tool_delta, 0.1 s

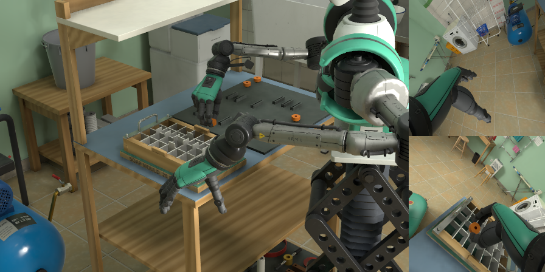R -4 880 1772, 0 100 1, -51 1 -86, 22, tips 15 28 124, 24 66 125, 6 66 125, -10 43 56, -22 42 51. L -43 764 1135, 0 100 0, 98 0 -22, 96, tips 15 12 123, 21 -106 124, 4 -106 125, -13 -107 122, -28 -104 102. Base. Camera 1833, -1 47 88, 100 3 0

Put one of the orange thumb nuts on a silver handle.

R506546501499500480485t502510498i499495499m500495499r500500500l500500500 L500500500500500500500 B500500500
